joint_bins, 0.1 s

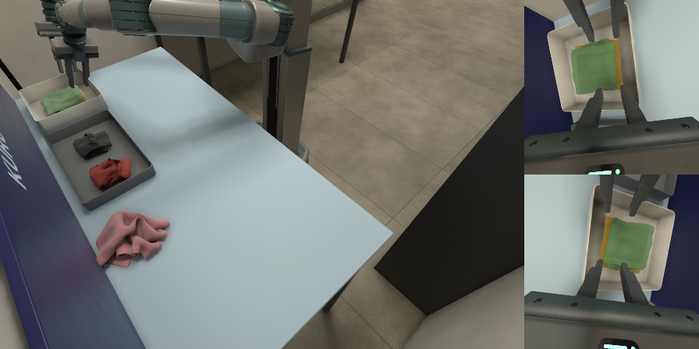R joints 89 37 -82 82 90 -75 -61, 759 -187 122, 23 29 -93, 93 22 30, 37. L joints 108 7 -113 80 95 -58 -4, 731 -69 123, 34 -15 -93, -93 -23 -30, 37. Torso joints 613. Base. Camera 546 1077 765, -28 -55 -79, -89 45 0

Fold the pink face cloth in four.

130 129 126 128 130 128 128 74 129 129 129 129 130 126 127 73 128 128 128 128
